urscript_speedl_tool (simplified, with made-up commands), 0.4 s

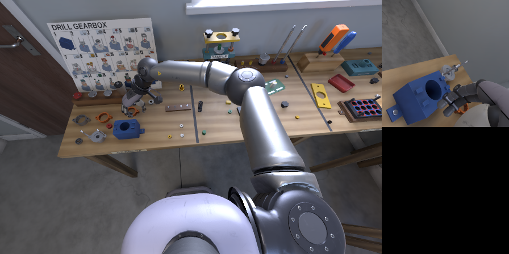R -217 511 327, 0 100 0, -94 0 -35, 37, tips 12 14 105, 20 65 105, 5 64 105, -8 34 55. Base. Head -6 63. Camera 613, 0 89 45, 100 0 0

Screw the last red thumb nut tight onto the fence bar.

speedl(in_tool([-0.001, 0.003, 0.001, 0.01, 0.00, 0.00]), a=5)
rq_move(136)
set_thumb([0.000, 0.000, 0.000])
set_index([0.000, 0.000, 0.000])
set_middle([0.000, 0.000, 0.000])
set_ring([0.000, 0.000, 0.000])
set_base([0.000, 0.268, 0.003])
set_head([0.00, 0.00])
